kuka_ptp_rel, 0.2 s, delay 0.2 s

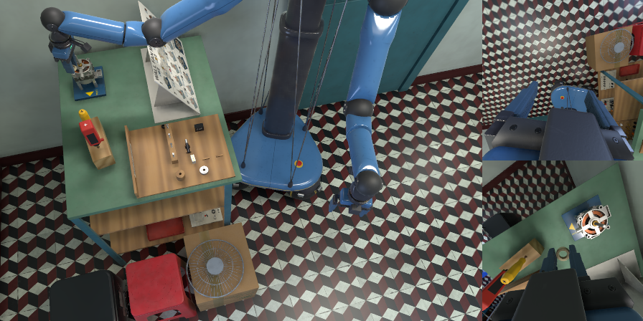R joints 75 50 61 -1 -105 9, 239 -828 233, 1 -10 -99, -100 -10 0, 27. L joints 2 28 81 0 -109 -2, 595 231 130, 0 0 -100, 0 -100 0, 94. Torso joints 742. Base. Camera 1103 -108 1356, -46 -3 -89, -15 99 4

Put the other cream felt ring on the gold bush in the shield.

R: PTP_REL {A1 3.26, A2 1.71, A3 -4.75, A4 0.33, A5 3.06, A6 -3.16}
R: GRIP(25.8)
L: PTP_REL {A1 0.01, A2 0.04, A3 -0.09, A4 0.01, A5 0.04, A6 -0.01}
